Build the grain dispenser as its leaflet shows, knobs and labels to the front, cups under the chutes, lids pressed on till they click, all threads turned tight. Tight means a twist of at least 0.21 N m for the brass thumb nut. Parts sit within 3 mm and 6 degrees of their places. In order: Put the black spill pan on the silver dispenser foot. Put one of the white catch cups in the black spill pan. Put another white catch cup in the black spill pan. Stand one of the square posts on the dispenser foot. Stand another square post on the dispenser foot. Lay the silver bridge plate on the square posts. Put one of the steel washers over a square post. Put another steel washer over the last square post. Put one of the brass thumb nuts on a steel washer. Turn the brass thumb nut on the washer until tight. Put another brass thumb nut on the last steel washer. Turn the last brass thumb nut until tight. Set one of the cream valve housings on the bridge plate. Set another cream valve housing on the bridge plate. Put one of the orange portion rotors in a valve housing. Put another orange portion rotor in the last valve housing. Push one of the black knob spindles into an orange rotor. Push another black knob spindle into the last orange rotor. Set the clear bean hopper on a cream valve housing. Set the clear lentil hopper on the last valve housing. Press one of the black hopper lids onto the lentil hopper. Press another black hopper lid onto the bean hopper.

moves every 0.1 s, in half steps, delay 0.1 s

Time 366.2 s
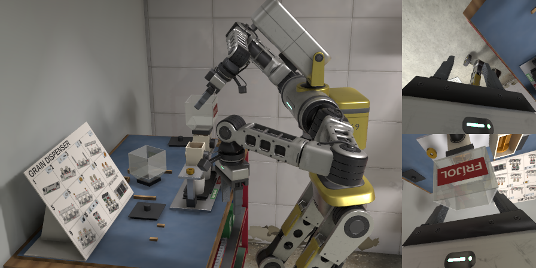C521 R497635684438577514478500402096e538588748 L516667553499600500467500594066e579624519

R500510500
R499510503
R500510500
R500512500
R500510500
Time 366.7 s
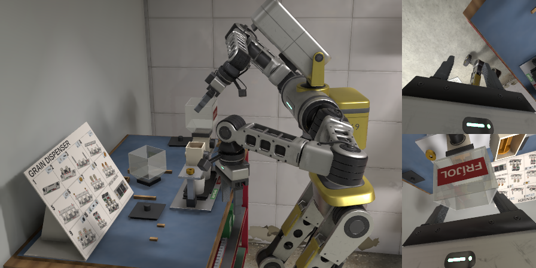C521 R497639684437577514478500402096e537589748 L516667553499600500467500594066e579624519

R500508500
hold
R500504500
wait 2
R500502500500500500510
R500500500500500500508
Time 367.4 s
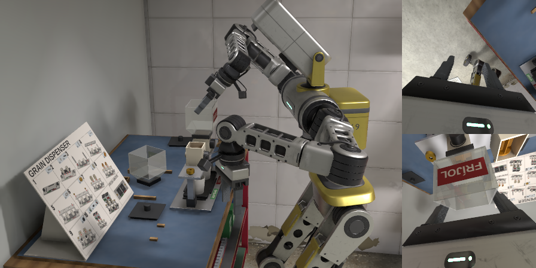C521 R497639684437576514478500402096e537590748 L516667553499600500467500594066e579624519

hold
R500498500
R500486500e508488499
R500474500
R499464498
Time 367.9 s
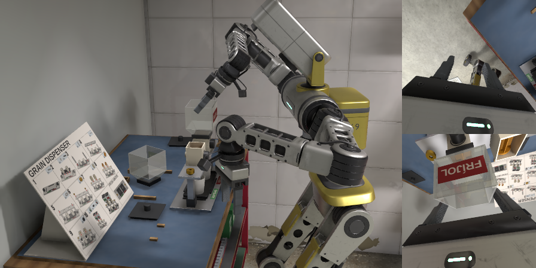C521 R497637684437576514478500402104e537589748 L516667553499600500467500594066e579624519

R500462500
R498460501
R496462500500498500500
R489474500499494498500
R483486500501490497506
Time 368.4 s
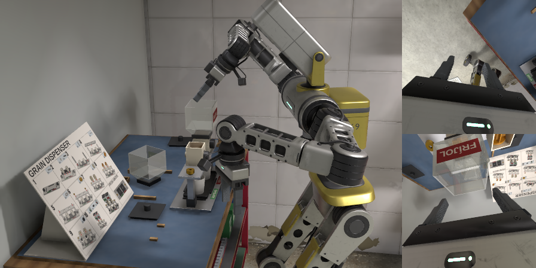C521 R496627684437577512480500402104e540586749 L516667553499600500467500594066e579624519

R479498502500486496500
R477506500499484496500
R477510500499486496500
R476510499500486496500
R476510499500486496500
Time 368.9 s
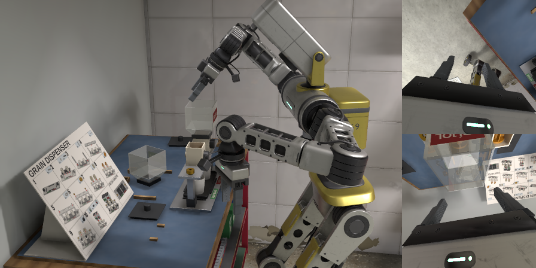C521 R490628684439579504494500400110e540591752 L516667553499600500467500594066e579624519

R477512500500486496500
R472514500500482494500
R463520499500476494500
R444532500500464489500
R426544503503452486500e483538506
